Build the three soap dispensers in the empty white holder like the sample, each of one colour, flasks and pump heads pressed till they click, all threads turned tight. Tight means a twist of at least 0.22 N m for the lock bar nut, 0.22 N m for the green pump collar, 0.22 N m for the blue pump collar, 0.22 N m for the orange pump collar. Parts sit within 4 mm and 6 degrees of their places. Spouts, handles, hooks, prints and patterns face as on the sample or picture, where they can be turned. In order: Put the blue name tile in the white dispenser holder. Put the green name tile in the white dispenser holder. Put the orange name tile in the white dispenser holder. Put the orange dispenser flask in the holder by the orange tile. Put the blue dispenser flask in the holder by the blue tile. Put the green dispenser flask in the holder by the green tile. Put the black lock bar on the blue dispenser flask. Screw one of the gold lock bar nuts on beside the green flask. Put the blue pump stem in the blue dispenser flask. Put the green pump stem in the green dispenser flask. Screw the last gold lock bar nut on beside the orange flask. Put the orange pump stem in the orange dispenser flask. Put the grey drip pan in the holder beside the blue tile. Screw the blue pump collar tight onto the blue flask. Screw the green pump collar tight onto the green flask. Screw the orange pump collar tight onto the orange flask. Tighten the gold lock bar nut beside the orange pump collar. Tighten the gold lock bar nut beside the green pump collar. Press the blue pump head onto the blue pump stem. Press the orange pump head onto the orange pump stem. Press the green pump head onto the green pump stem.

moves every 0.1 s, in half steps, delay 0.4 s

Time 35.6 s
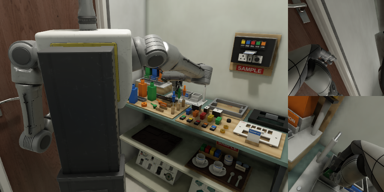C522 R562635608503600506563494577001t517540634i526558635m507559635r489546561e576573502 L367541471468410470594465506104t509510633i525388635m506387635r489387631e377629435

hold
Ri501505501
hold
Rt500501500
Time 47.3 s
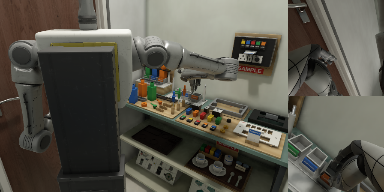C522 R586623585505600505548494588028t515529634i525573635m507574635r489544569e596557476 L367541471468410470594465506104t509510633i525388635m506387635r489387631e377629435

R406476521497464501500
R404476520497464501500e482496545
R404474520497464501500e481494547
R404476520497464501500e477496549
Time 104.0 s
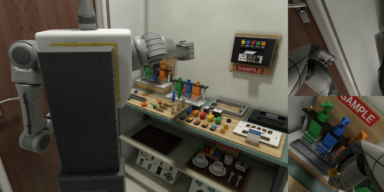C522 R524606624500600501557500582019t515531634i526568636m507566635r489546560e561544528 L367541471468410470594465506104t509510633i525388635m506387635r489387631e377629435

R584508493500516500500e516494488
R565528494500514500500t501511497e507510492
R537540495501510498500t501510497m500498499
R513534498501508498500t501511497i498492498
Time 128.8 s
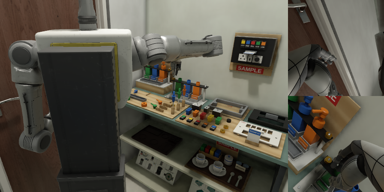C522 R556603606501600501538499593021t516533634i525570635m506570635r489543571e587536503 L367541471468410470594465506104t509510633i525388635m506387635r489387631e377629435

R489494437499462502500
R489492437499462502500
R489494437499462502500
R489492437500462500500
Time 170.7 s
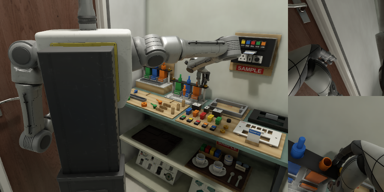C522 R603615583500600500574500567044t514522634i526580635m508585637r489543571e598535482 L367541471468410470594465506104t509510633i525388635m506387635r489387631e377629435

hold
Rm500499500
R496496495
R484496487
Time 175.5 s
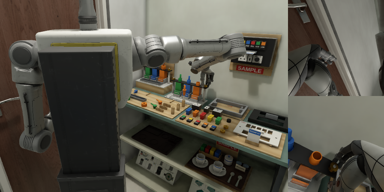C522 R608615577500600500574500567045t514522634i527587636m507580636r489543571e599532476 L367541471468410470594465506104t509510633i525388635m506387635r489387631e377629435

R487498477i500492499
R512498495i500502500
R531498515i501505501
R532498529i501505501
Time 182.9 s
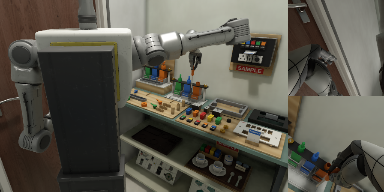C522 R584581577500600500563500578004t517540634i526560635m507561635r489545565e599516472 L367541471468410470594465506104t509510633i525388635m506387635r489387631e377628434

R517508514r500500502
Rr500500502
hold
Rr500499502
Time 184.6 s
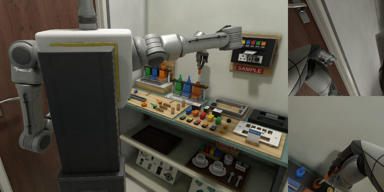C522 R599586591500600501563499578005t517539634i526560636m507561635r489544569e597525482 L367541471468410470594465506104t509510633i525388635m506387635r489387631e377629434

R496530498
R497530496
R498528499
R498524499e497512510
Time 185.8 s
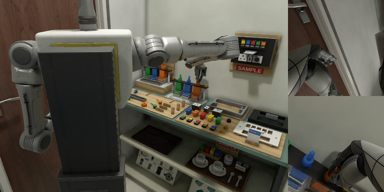C522 R598609591500600502563499578005t517538634i526560635m507561635r489544569e597535484 L367541471468410470594465506104t509510633i525388635m506387635r489387631e377629435

Rt500498500i500502500m501501500
Rm500502500
Rt499497500i500504500m500504500
Rt499495500i500507500m500506500r500500501
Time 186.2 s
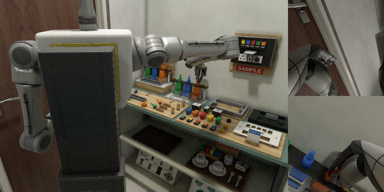C522 R599609591500600501563499578006t517538634i526560636m506561635r489544569e597535484 L367541471468410470594465506104t509510633i525388635m506387635r489387631e377629435

Rt499496500m500505500r500500502
hold
hold
hold
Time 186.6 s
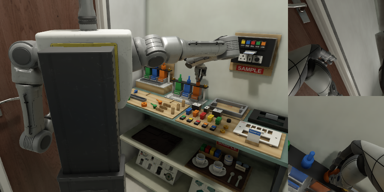C522 R599609591500600502563499578010t516536634i526562635m507564635r489544569e597535484 L367541471468410470594465506104t509510633i525388635m506387635r489387631e377629435

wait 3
R499496497
R499492497
R497478496
R496462498t500502500i500498500m500498500
R494452499t500504499
R487450499t501508498i499496499m500497499r500500497
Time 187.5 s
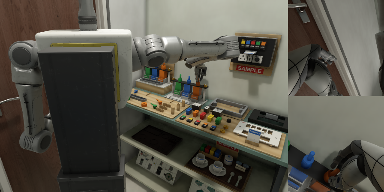C522 R599609591500600502563499578020t516532634i526568635m507568635r489544571e597535484 L367541471468410470594465506104t509510633i525388635m506387635r489387631e377629435

R467462498t500501500i500499500m500499500r500500501
R444482499t500503499i500498499m500498499r500500499
R419504501t500503499i500498499m500498499r500500497
R403518502498500499500t499498500i500501500m500501500r500500501
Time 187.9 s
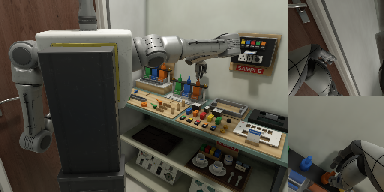C522 R598601591500600502563499578016t516535634i526567635m507567635r489544571e597531483 L367541471468410470594465506104t509510633i525388635m506387635r489387631e377629435

R397526500t499497501m500501501e483532539
R397530500e481534540
R396530502e477540542
R396530502e473546545
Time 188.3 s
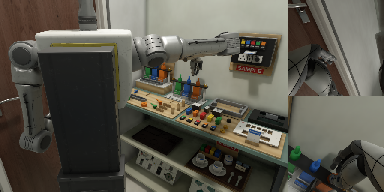C522 R587598591500600502563499578010t517538633i525564634m507565634r489544569e596532485 L367541471468410470594465506104t509510633i525388635m506387635r489387631e377629435

R396528502e469544549
R397530500e467542548
R397528500
R397528500
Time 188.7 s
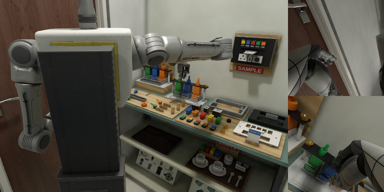C522 R565605591500600501563499578014t516535634i525566635m507566635r489544572e592539493 L367541471468410470594465506104t509510633i525388635m506387635r489387631e377628434

R396528502
R397530500497498501500
R397530500e440540551
R397528500500500500500e434538550
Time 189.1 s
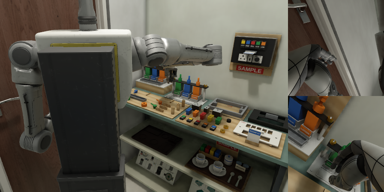C522 R543612592500600501563499577014t516535634i525566635m507566635r489544572e585549503 L367541471468410470593465506104t509510633i525388635m506387635r489387631e377629435

R399528501e431540547
R397530500e428540543
R397530500e422538542
R401530502e420536538
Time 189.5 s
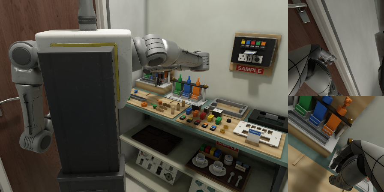C522 R518619592500600500563500578014t516535634i525566635m507566635r489544572e569561516 L367541471468410470593465506104t509510633i525388635m506387635r489387631e377629435

R406536501e421534532
R415538501
R441538499
R470534497
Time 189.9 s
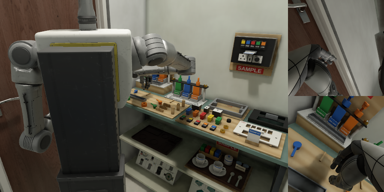C522 R496626592500600500563500578014t516535634i525566635m507566635r489544572e553569525 L367541471468410470593465506104t509510633i525388635m506387635r489387631e377629435

R490520497
hold
hold
hold
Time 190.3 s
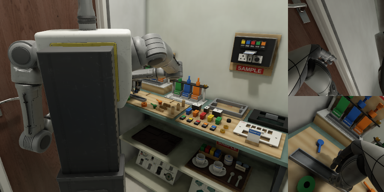C522 R481634593500600500563500578014t516535634i525566635m507566635r489544572e542574528 L367541471468410470593465506104t509510633i525388635m506387635r489387631e377629434

R501508498500498500500
R503516499
R501522498
R501522498t500501500i500499500m500498500
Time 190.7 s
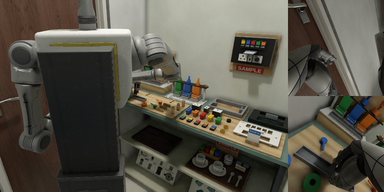C522 R480636593500600500563500578014t516535634i525566635m507566635r489544572e541576528 L367541471468410470593465506104t509510633i525388635m506387635r489387631e377629434

R501522498t501504500i500496500m500495500
R501518498m500495500
R501510498500500500500i500496500m500495500
Rt500503500i500496500m500495500
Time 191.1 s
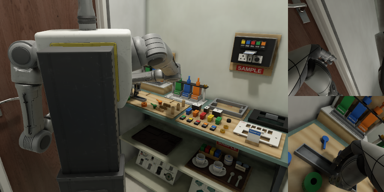C522 R480640593500600500562500578014t516535634i525566635m507566635r489544572e540577527 L367541471468410470593465506104t509510633i525388635m506387635r489387631e377629434

Ri500496500m500495500
Rt500503501i500496500m500495500
Rt500501500i500495500m500500499
Rt500503499i500499500m500498499
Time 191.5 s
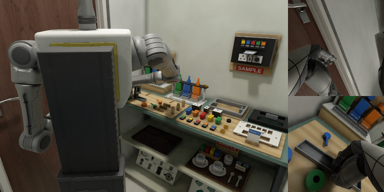C522 R480644593500600500562500578006t517539634i525562635m507561635r489544572e540579526 L367541471468410470593465506104t509510633i525388635m506387635r489387631e377629434

R499496497t501511496i499497498m499495497r500500498
R502480496t502518493i498494497m499490496r500500497e503486506
R508460498t502520492i498492496m499490495r500500497e514476508
R528446495501500498500t502519492i498490496m499490495r500500497e531472501
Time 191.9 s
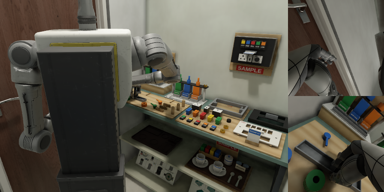C522 R481644593500600500562500578001t517540635i526557636m507557635r489544572e540579526 L367541471468410470593465506104t509510633i525388635m506387635r489387631e377629434

R553446490501500498500t501518493r500500497e550472491
R582458488504500497500t501518493r500500497e570472477
R599478486504500497500t501518493r500500497e578474465
R607492484504500497500t501518493r500501497e580476458
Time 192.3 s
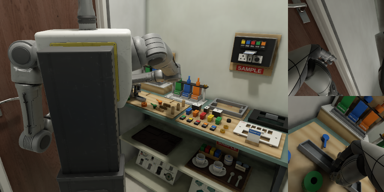C522 R481640593500600500562500578000t517543634i525558635m507556635r489544569e541577527 L367541471468410470593465506104t509510633i525388635m506387635r489387631e377629434

R609500485t501518493r500501497e576478453
R607502484502500496500t501518493r500501497e571478450
R606502485t501518493e566474450
R607504484504502497500t501518493r500501498e563472448
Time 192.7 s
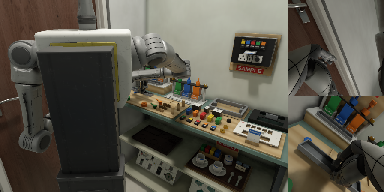C522 R497631591502600502562497578000t517543634i526557635m506556635r489544565e556571522 L367541471468410470594465506104t509510633i525388635m506387635r489387631e377629434

R609504485504502497500t501518493e558472445
R606502485505500496500t501518493r500502499e552472447
R607504484t501518493e548472446
R607504484504500497500t500518493e542472448
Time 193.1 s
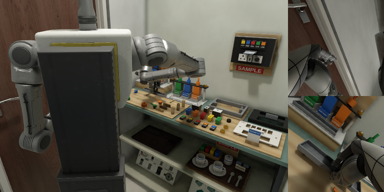C522 R521632588504600504562495578000t517543634i526557635m506556635r489545562e572565512 L367541471468410470594465506104t509510633i525388635m506387635r489387631e377629435

R606502485504500497500t500518493e539468451
R600508484504500497500t500518493e530474457
R592516487504500497500t500518493e523484462
R565524490504500497500t500518493e512502475
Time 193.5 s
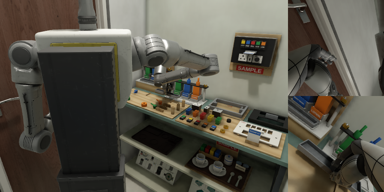C522 R545633586506600507562491578000t517543634i526557635m506556635r489547560e584559500 L367541471468410470594465506104t509510633i525388635m506387635r489387631e377629435

R536528492t500518493e502510492
R512516495t500518493e498510499
R501502498t500518493
Rt500518493
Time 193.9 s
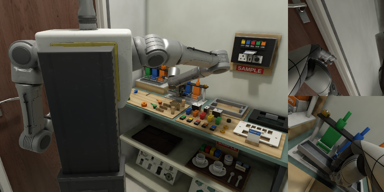C522 R569637583507599509562488578000t517543634i526557635m506556635r489547560e592553489 L367541471468410470594465506104t509510633i525388635m506387635r489387631e377629434

Rt500518493
R497498496501500498500t499518493
R497498496501496498500t499518493
R497498496501490498500t499518493
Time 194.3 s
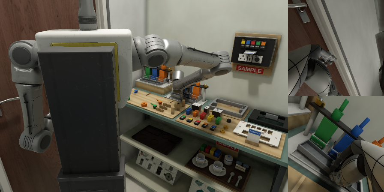C522 R572640583508599510562488578000t517543634i526557635m506556635r489547560e592554488 L367541471468410470594465506104t509510633i525388635m506387635r489387631e377629435

R499498497501488498500t499518493
R499500497502488501500t499518493
R499504497t499518492
R498508499t499518492
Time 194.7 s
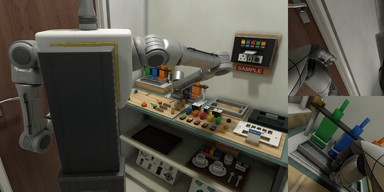C522 R572640583508599510560487579000t517543634i526557635m506556635r489547560e592555488 L367541471468410470594465506104t509510633i525388635m506387635r489387631e377629435

R496512498t499518493
R496510498t499518493
R499504497501500498500t499518493
Rt498519493
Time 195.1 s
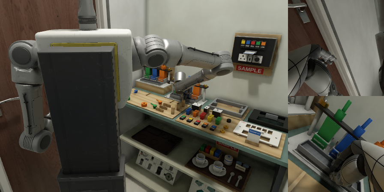C522 R572641583508599511555486583000t517543633i526557635m506556635r489547560e593554486 L367541471468410470594465506104t509510633i525388635m506387635r489387631e377629435

Rt498519493
Rt498519493
Rt499514495i498493497m500493497
Rt499505498i499498499m500498499
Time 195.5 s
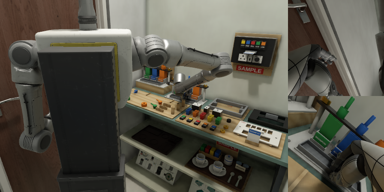C522 R572644583508599512554486583000t517542633i526557635m506555635r489547560e593556486 L367541471468410470594465506104t509510633i525388635m506387635r489387631e377629435

Rt500499500i500501500m500501500
hold
Rt500499500i500501500
Rm500501500
Rt500497500i500503500m500503500
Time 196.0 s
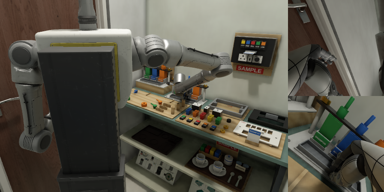C522 R572644583508599512554486583000t517542634i525558635m506556635r489547560e593556486 L367541471468410470594465506104t509510633i525388635m506387635r489387631e377629435

Rt499496500i500503500m500504500
Rt500497500i500503500
Ri500503500m500505500r500498505
hold
Rm501503500r500499506
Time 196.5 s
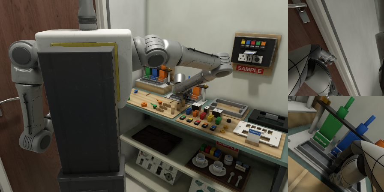C522 R572643583508599512554486583004t517539634i525560635m506559635r489547560e593556486 L367541471468410470594465506104t509510633i525388635m506387635r489387631e377629435

Rr500499506
Rr500499505
Rr500499504
R498494499r500499502
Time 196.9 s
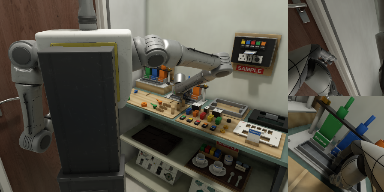C522 R572643583508599512554486583011t516537634i525564635m506564635r489545565e593556486 L367541471468410470594465506104t509510633i525388635m506387635r489387631e377629435

R498480499
R494462499t500497500i500503500m500503500
R477454501497500501500t499494500i500507500m500506500
R456456505497502501500t498491500i500510500m500509500e495482522
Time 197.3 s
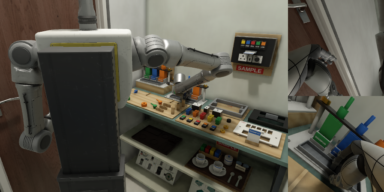C522 R572643583508599512554486583011t516537634i525564635m507564635r489544571e593556486 L367541471468410470594465506104t509510633i525388635m506387635r489387631e377629435

R429466513497502501500t498489500i500511500m500511500e483498539
R405480519496502503500t498489500i500511500m500511500e471520548
R394490522t498490500i500510500m500510500e463532555
R394494519499502502500e457536558
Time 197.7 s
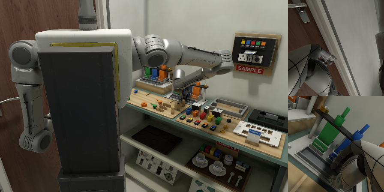C522 R569636583508599511555487583019t516533634i525568635m507568635r489543571e593553486 L367541471468410470594465506104t509510633i525388635m506387635r489387631e377629435

R392494518496502503500
R394492519496502503500
R394494519497502501500
R394496519497502501500e434530562
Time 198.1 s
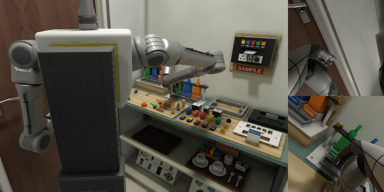C522 R549633587506599509556489582045t514520634i525582635m507582635r489543571e588555496 L367541471468410470593465506104t509510633i525388635m506387635r489387631e377629435

R393494521499502502500e430524562
R393494521498502504500e427522558
R394494519496502503500
R395494520497502501500
